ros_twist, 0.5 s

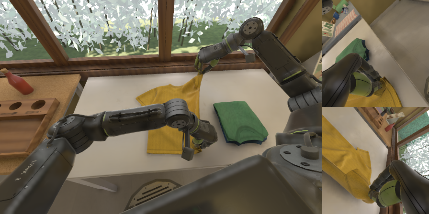R 491 -367 178, 23 3 -97, 29 95 10, 0, tips 15 33 124, 17 47 124, 4 45 124, -13 47 122, -27 49 109. L 215 -234 68, -1 -1 -100, 32 95 -1, 0, tips 15 -37 125, 21 -52 126, 5 -52 126, -12 -48 122, -28 -49 109. Base. Head -20 52. Camera 93 -29 547, 58 -21 -79, -34 -94 0

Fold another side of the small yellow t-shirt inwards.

right_twist: {linear: {x: 0.005, y: 0.010, z: 0.011}, angular: {x: -0.02, y: 0.01, z: 0.00}}
right_gripper: {position: 0.000}
right_thumb: {thumb_x: 0.000, thumb_y: 0.000, thumb_z: 0.000}
right_index: {index_x: 0.000, index_y: 0.000, index_z: 0.000}
right_middle: {middle_x: 0.000, middle_y: 0.000, middle_z: 0.000}
right_ring: {ring_x: 0.000, ring_y: 0.000, ring_z: 0.000}
right_little: {little_x: 0.000, little_y: 0.000, little_z: 0.000}
left_twist: {linear: {x: 0.002, y: 0.004, z: 0.007}, angular: {x: 0.00, y: 0.00, z: -0.02}}
left_gripper: {position: 0.000}
left_thumb: {thumb_x: 0.000, thumb_y: 0.000, thumb_z: 0.000}
left_index: {index_x: 0.000, index_y: 0.000, index_z: 0.000}
left_middle: {middle_x: 0.000, middle_y: 0.000, middle_z: 0.000}
left_ring: {ring_x: 0.000, ring_y: 0.000, ring_z: 0.000}
left_little: {little_x: 0.000, little_y: 0.000, little_z: 0.000}
cmd_vel: {linear: {x: 0.000, y: 0.000}, angular: {z: 0.000}}
head: {pan: 0.00, tilt: 0.00}
